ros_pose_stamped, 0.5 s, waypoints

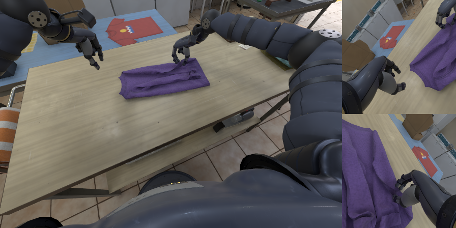R 654 -212 885, 0 0 -100, 74 67 0, 22, tips 15 29 124, 24 66 125, 6 65 125, -10 40 66, -22 39 59. L 579 131 1002, 0 -1 -100, -96 27 0, 18, tips 15 -24 125, 15 -70 126, 7 -44 75, -10 -40 66, -22 -39 60. Base. Head -15 58. Camera 117 -18 1295, 51 -14 -85, -26 -97 0
right_pose: {position: {x: 0.6541, y: -0.2117, z: 0.8847}, orientation: {x: -0.404, y: -0.915, z: 0.002, w: 0.000}}
right_gripper: {position: 0.0217}
right_thumb: {thumb_x: 0.0152, thumb_y: 0.0288, thumb_z: 0.1243}
right_index: {index_x: 0.0237, index_y: 0.0661, index_z: 0.1252}
right_middle: {middle_x: 0.0060, middle_y: 0.0648, middle_z: 0.1254}
right_ring: {ring_x: -0.0098, ring_y: 0.0401, ring_z: 0.0660}
right_little: {little_x: -0.0216, little_y: 0.0386, little_z: 0.0594}
left_pose: {position: {x: 0.5786, y: 0.1313, z: 1.0021}, orientation: {x: 0.602, y: -0.798, z: 0.002, w: 0.001}}
left_gripper: {position: 0.0181}
left_thumb: {thumb_x: 0.0148, thumb_y: -0.0239, thumb_z: 0.1245}
left_index: {index_x: 0.0151, index_y: -0.0700, index_z: 0.1257}
left_middle: {middle_x: 0.0066, middle_y: -0.0438, middle_z: 0.0746}
left_ring: {ring_x: -0.0096, ring_y: -0.0401, ring_z: 0.0661}
left_little: {little_x: -0.0215, little_y: -0.0388, little_z: 0.0596}
base: {forward: 0.0000, left: 0.0000, turn_left: 0.000}
head: {pan: -0.261, tilt: 1.013}

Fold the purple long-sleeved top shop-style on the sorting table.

right_pose: {position: {x: 0.6518, y: -0.2131, z: 0.8844}, orientation: {x: -0.408, y: -0.913, z: -0.002, w: 0.001}}
right_gripper: {position: 0.0060}
right_thumb: {thumb_x: 0.0153, thumb_y: 0.0362, thumb_z: 0.1243}
right_index: {index_x: 0.0237, index_y: 0.0575, index_z: 0.1253}
right_middle: {middle_x: 0.0060, middle_y: 0.0547, middle_z: 0.1256}
right_ring: {ring_x: -0.0098, ring_y: 0.0403, ring_z: 0.0659}
right_little: {little_x: -0.0214, little_y: 0.0386, little_z: 0.0595}
left_pose: {position: {x: 0.5786, y: 0.1312, z: 1.0021}, orientation: {x: 0.602, y: -0.798, z: 0.002, w: 0.001}}
left_thumb: {thumb_x: 0.0151, thumb_y: -0.0241, thumb_z: 0.1248}
left_index: {index_x: 0.0150, index_y: -0.0699, index_z: 0.1257}
left_middle: {middle_x: 0.0066, middle_y: -0.0439, middle_z: 0.0748}
left_ring: {ring_x: -0.0096, ring_y: -0.0401, ring_z: 0.0662}
left_little: {little_x: -0.0212, little_y: -0.0388, little_z: 0.0595}
